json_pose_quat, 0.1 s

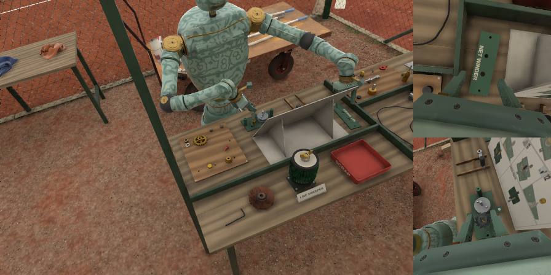R 460 1 113, 5 62 -78, 100 -7 0, 37. L 626 439 52, 30 -6 -95, -18 -98 0, 71. Base. Camera 1354 -483 1025, -66 16 -73, 39 91 -15
{"right": {"position": [0.460, 0.001, 0.113], "rotation": [0.223, -0.692, -0.643, -0.242], "gripper": 0.037}, "left": {"position": [0.626, 0.439, 0.052], "rotation": [0.016, 0.984, -0.089, 0.156], "gripper": 0.071}, "base": [0.000, 0.000, 0.000]}

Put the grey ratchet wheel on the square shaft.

{"right": {"position": [0.459, 0.010, 0.108], "rotation": [0.229, -0.677, -0.658, -0.237], "gripper": 0.027}}
